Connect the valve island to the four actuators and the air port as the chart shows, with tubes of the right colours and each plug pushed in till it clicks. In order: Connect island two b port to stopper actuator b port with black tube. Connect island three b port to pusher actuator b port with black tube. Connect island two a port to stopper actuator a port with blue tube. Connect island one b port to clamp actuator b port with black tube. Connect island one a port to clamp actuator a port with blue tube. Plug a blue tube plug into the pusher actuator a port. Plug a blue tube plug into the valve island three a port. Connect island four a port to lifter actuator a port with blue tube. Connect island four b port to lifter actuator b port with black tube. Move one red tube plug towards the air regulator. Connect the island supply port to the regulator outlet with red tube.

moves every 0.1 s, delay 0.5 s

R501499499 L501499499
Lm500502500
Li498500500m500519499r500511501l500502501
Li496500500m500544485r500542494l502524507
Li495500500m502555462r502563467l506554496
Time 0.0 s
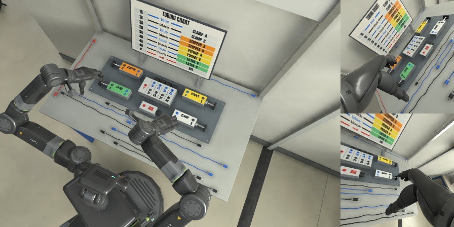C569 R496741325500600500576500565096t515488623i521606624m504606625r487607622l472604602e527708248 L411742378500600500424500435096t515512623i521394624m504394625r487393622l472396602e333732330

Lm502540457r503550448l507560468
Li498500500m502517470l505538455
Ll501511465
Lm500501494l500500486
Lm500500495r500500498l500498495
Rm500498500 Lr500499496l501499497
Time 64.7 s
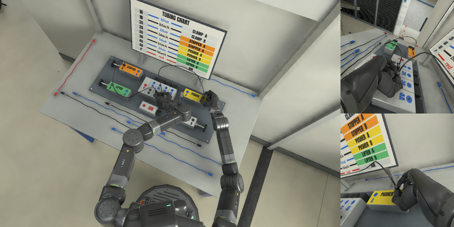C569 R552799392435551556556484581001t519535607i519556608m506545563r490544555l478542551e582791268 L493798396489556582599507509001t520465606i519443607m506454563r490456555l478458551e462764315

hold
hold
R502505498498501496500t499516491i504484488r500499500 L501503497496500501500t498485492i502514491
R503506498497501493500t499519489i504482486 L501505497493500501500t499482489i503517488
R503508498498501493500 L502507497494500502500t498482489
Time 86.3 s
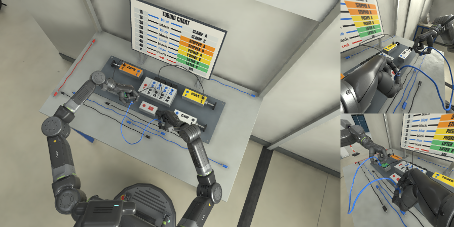C569 R490776350432573497491496600001t518535606i518557608m507545562r490543556l478542550e551782267 L455776375532573440410505458002t518466607i519443608m507455563r490457556l478458550e376745334

B550523501
B544521501
B538518500
B531514500
B523511500
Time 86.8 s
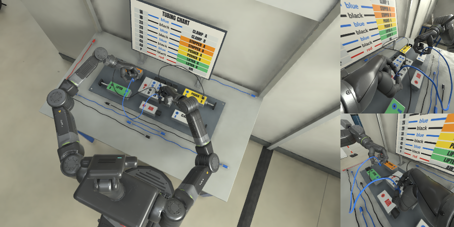C569 R489776385432573497491496599001t518535606i518557608m507545562r490543556l478542550e551782302 L455776410532573440410505457002t518466607i519443608m507455563r490457556l478458550e375745368

B514507500
hold
hold
hold
hold
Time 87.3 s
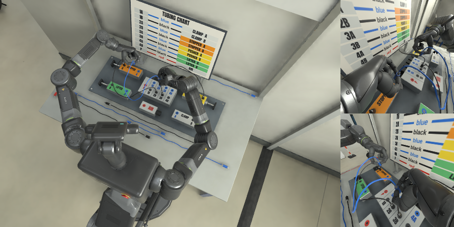C569 R488776408432573497491496599001t518535606i518557608m507545562r490543556l478542550e551782323 L454776433532573440410505457002t518466607i519443608m507455563r490457556l478458550e374745389

hold
hold
hold
R500498498
hold
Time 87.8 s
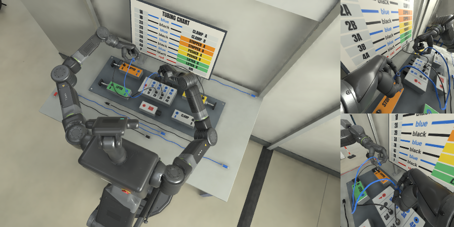C569 R489775410432573497491495599001t518535606i518557608m507545562r490543556l478542550e551782325 L454775435532573440410505457002t518466607i519443608m507455563r490457556l478458550e374745391

hold
hold
hold
hold
hold
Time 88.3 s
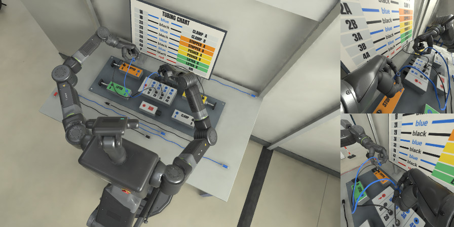C569 R488775411432573497491496599001t518535606i518557608m507545562r490543556l478542550e551782325 L454776436532573440410505457002t518466607i519443608m507455563r490457556l478458550e374745391

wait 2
R501504499500500503500 L502505498497500499500
R501511499499500507500 L503512498494501497500
R502519499499500512500 L505520497490501495500
R501523499499500515500 L507525497487501494500e518527503
R501526499499500514500 L506528496487501494500t500493497e520531502
R500525498499500512500 L505527496490501495500e519529501
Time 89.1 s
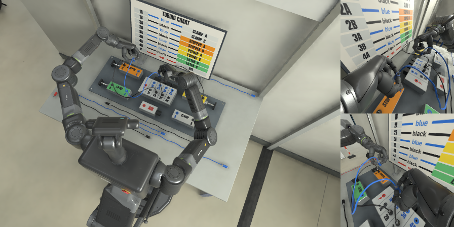C569 R488776411431572497491495599001t518535606i518557608m507545562r490543556l478542550e550782325 L454776435533572439410504457002t518466607i519443608m507455563r490457556l478458550e375745391

R499520498500500508500 L503521496493501497500e515521499
R499514498500500504500 L502515496496500499500e510514500
R500506499500500502500 L501506498
L500502498500500500500
hold
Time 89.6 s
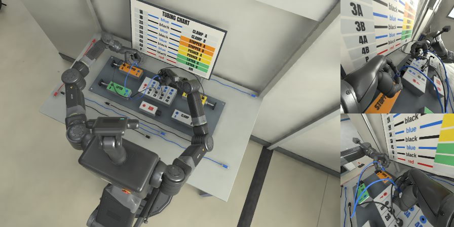C569 R488788411417555495491496600001t518535606i518557608m507545562r490543556l478542550e547794318 L457789434538555425409505458002t518466607i519443608m507455563r490457556l478458550e383758392

hold
hold
hold
hold
L501497499
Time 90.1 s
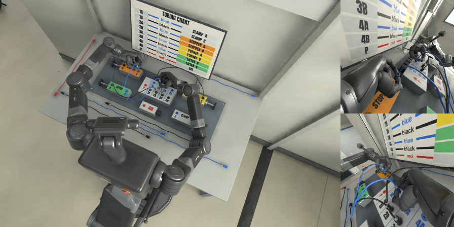C569 R488792411414551495492496600001t518535606i518557608m507545562r490543556l478542550e545796316 L457793433538552423409504458002t518466607i519443608m507455563r490457556l478458550e385762392

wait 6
R501506498501500498500 L500506498501500504500
R501513498501500496500 L499513499503500507500e503505500
R501514499 L500513499
R501510499 L500510499501500502500
R501507499502500500500 L500507499501500500500
R501505499503500499500 L500505499502500499500
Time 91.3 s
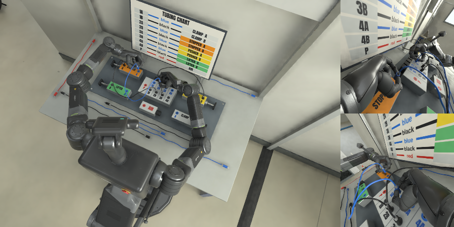C569 R488792411414552495492496600001t518535606i518557608m507545562r490543556l478542550e545796316 L458793434538552423409504458002t518466607i519443608m507455563r490457556l478458550e385762392

R502504499503501492500t500507497 L500504500508500501500t501493496
R503503499503501486500t500509496i502491496 L500503500512500504500t501491496i501508496
R503502499502501488500t500510495i502490495 L499502500510500504500t501490495i501509495
Rt500512494i502489494 Lt500488494i501510494
Rt500513493i502488493 Lt500487493i502512493
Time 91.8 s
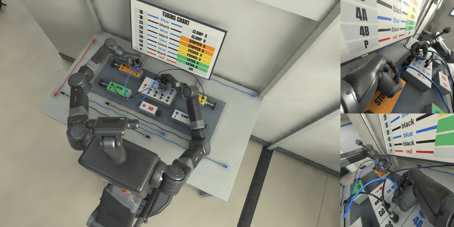C569 R488798411416554496491493599001t518535606i518557608m507545562r490543556l478542550e544798315 L457799434535556425409501458002t518466607i519443608m507455563r490457556l478458550e386764392

Rt499515492i502487492 Lt500486492i503513492
hold
hold
hold
hold
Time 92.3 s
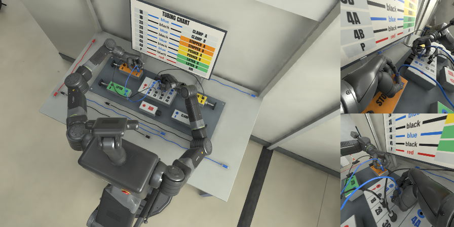C569 R489799411425566499491491599001t520535606i520557608m507545562r490543556l478542550e546796316 L457800434533566433409503459002t520466607i518443607m507455563r490457556l478458550e383763391

hold
hold
hold
hold
hold
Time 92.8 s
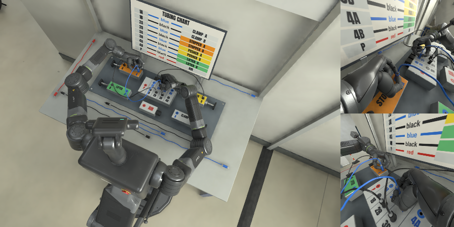C569 R489799411425566499491491599001t520535606i518557608m507545562r490543556l478542550e546796316 L457800434533566433409503459002t520466606i519443607m507455563r490457556l478458550e383763391

hold
hold
hold
hold
Lt498486493
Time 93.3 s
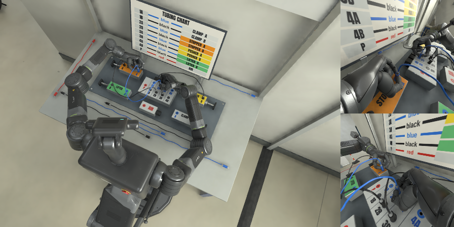C569 R489799411425566499491491599001t520535606i518557608m507545562r490543556l478542550e546796316 L457800434533566433409503459002t520466606i519443607m507455563r490457556l478458550e383763391

hold
hold
hold
R501504499501501496500t498516490i503484490 L498503500504499501500t499484491i504515490
R501505499502501493500t499519488i504482488 L498505499506499501500t499481489i504518488
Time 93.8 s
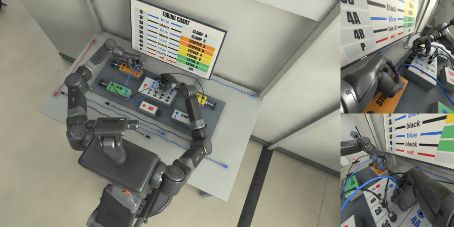C569 R489799411425566499491491599001t520535606i518557608m507545562r490543556l478542550e546796316 L457800434533566433409503459002t520466606i519443607m507455563r490457556l478458550e383763391

R501507498502501495500t499520488 L498507499505499500500t499481488
R502509499502500498500 L498509500503500499500i504518487
R502512499502500499500 L498511500502500499500t499481488
R502513499502500499500 L499512500501500499500
R502512499502500499500 L499511500501499499500
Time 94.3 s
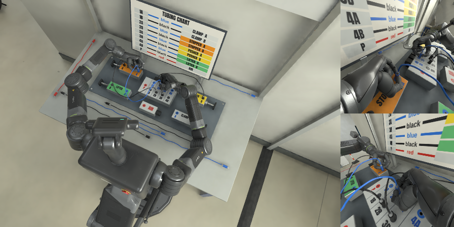C569 R489799411427568501492490599001t520535606i519557608m507545562r490543556l478542550e547796316 L457800434533568435409504458001t520465607i519443607m507455563r490457556l478458550e381763391

R502512499 L498512500
L498512500500500500500t499481488i503517489
R502512500
hold
hold
